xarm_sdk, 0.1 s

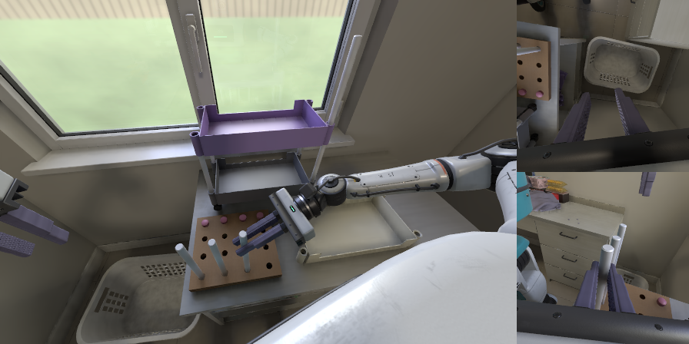R 320 -70 959, 3 93 -36, 100 -3 0, 15. L 452 280 1044, 9 -2 -100, -1 100 -2, 44. Base. Head -25 44. Camera 145 -35 1372, 65 -31 -69, -42 -91 0
right.set_servo_cartesian([320.2, -70.1, 958.5, 179.8, -68.7, 88.6])
right.set_gripper_position(103)
left.set_servo_cartesian([452.0, 280.1, 1044.2, -178.8, 4.9, -179.3])
left.set_gripper_position(290)
base.move(0.0, 0.0, 0.0)
head.move(-25.1, 43.9)

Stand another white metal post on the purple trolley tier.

right.set_servo_cartesian([321.3, -72.3, 1002.0, 179.7, -68.6, 88.6])
right.set_gripper_position(3)
left.set_servo_cartesian([451.7, 280.3, 1044.3, -178.7, 5.0, -179.3])
